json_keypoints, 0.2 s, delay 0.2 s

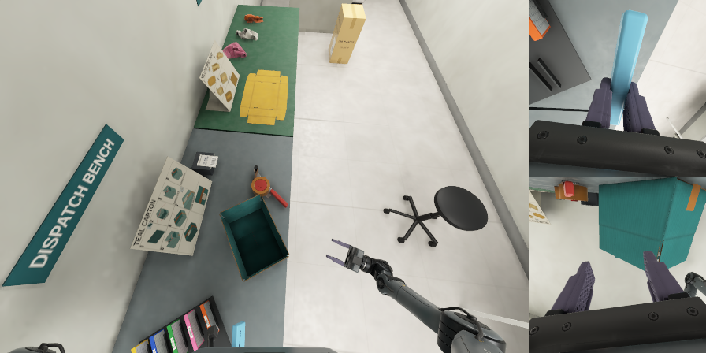R 278 -305 130, 41 91 -7, -89 38 -25, 64. L -56 99 223, -9 -28 -96, 4 -96 28, 20. Base. Head 0 64. Camera 222 0 1003, 44 0 -90, 0 -100 0
{"right": {"points": [228.7, -414.3, 137.9, 315.6, -321.5, 140.5, 240.8, -289.1, 119.2]}, "left": {"points": [-45.8, 132.5, 338.0, -55.3, 79.7, 228.8, -56.8, 117.9, 217.7]}, "base": [0.0, 0.0, 0.000], "head": [-0.001, 1.120]}

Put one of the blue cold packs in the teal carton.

{"right": {"points": [229.2, -414.2, 137.9, 316.1, -321.3, 140.5, 241.3, -288.9, 119.2]}, "left": {"points": [5.5, 126.7, 347.8, -16.1, 66.5, 244.5, -10.4, 100.5, 230.3]}, "base": [0.0, -0.1, 0.000]}
